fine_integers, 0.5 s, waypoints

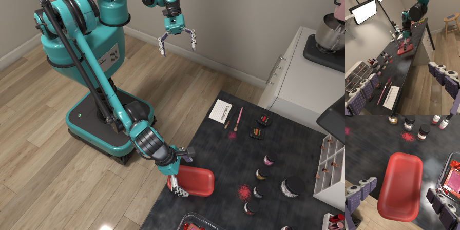R 768 -386 82, 50 18 -85, 34 -94 0, 116. L 510 -1 262, 56 -76 -34, -83 -47 -31, 116. Camera 829 -700 886, -24 53 -81, 87 48 5
76772,-38591,8191,-28901,-5146,-8241,11572,51025,-67,26187,18688,-13794,15624,11600

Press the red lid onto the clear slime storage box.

72816,-40030,16705,-28895,-5133,-8241,11600,50995,-42,26197,18685,-13791,15632,11600
